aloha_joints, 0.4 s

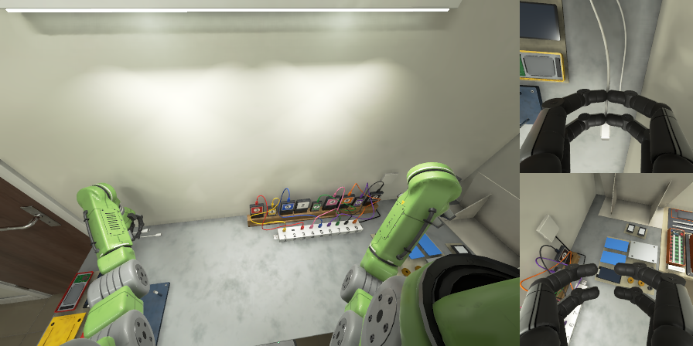R joints 45 -2 48 103 103 143 -130, 356 -589 325, 16 -62 -76, -97 -26 1, 20, tips 18 -18 130, 18 18 130, -18 18 130, -18 -18 130. L joints 29 24 28 55 130 134 -78, 542 453 108, 1 0 -100, 100 1 1, 0, tips 18 7 131, 18 -6 131, -18 -8 131, -18 7 131. Torso joints 803. Base. Camera 115 -13 804, 71 -11 -69, -15 -99 0
[0.509, 0.414, 0.482, 0.964, 2.275, 2.347, -1.368, 0.00, 0.018, 0.007, 0.131, 0.018, -0.006, 0.131, -0.018, -0.008, 0.131, -0.018, 0.007, 0.131, 0.788, -0.039, 0.831, 1.790, 1.799, 2.504, -2.275, 0.16, 0.018, -0.018, 0.130, 0.018, 0.018, 0.130, -0.018, 0.018, 0.130, -0.018, -0.018, 0.130, 0.803, 0.000, 0.000, 0.000]

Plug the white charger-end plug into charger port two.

[0.508, 0.414, 0.492, 0.958, 2.262, 2.364, -1.379, 0.00, 0.018, -0.006, 0.122, 0.018, 0.013, 0.117, -0.018, 0.011, 0.118, -0.018, -0.012, 0.118, 0.789, -0.039, 0.831, 1.791, 1.800, 2.504, -2.276, 0.16, 0.018, -0.018, 0.130, 0.018, 0.018, 0.130, -0.018, 0.018, 0.130, -0.018, -0.018, 0.130, 0.803, 0.000, 0.000, 0.000]
